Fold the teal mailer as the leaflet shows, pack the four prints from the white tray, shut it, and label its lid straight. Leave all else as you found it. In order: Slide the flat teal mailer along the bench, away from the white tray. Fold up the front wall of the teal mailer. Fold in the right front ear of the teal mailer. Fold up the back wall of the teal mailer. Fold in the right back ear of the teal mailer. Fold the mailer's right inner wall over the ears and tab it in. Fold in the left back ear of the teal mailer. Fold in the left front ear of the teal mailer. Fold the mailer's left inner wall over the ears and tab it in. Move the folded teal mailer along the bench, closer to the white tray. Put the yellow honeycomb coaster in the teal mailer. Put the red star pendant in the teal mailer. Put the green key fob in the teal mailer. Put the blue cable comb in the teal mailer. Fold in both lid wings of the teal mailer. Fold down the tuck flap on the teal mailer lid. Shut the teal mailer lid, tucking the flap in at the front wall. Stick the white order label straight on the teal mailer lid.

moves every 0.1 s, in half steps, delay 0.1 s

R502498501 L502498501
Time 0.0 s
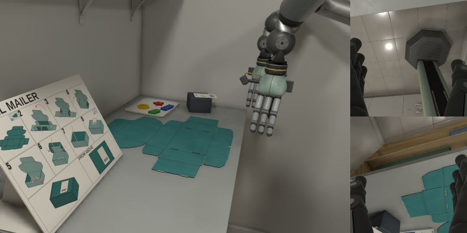C519 R593584554501600500456500410126t500425645i523574647m500574647r477574647e647480595 L575574463501600500545499589126t500576645i523426647m500426647r477426647e584464399

B500504503
B500516512
B500530524
B500543534
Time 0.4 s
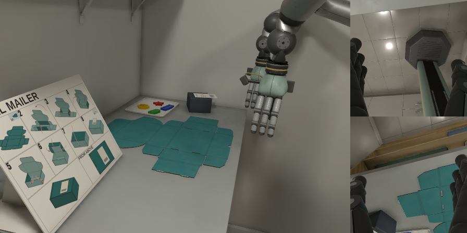C519 R588584547500600499459499409126t500425645i523574647m500574647r477574647e640480587 L574573455501600499541500591126t500576645i523426647m500426647r477426647e584464389

B500551540
B500554542
B500551540
B500541532
